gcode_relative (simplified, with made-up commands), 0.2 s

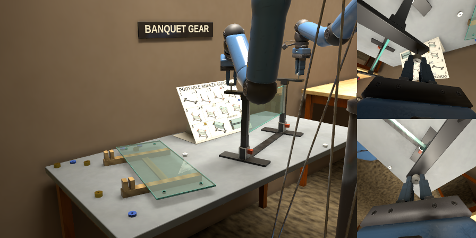R 686 -346 335, 0 0 -100, 99 -12 0, 19. L 511 122 339, 46 -20 -87, 39 92 0, 19. Base. Camera -724 718 532, 93 -27 -25, -29 -96 -2

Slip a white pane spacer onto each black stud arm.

T1 G91 G1 X0.2 Y0.0 Z-4.9 A0.0 B0.0 C0.0 S0.2
T2 G91 G1 X0.6 Y0.1 Z-4.4 A0.0 B0.0 C0.0 S0.2
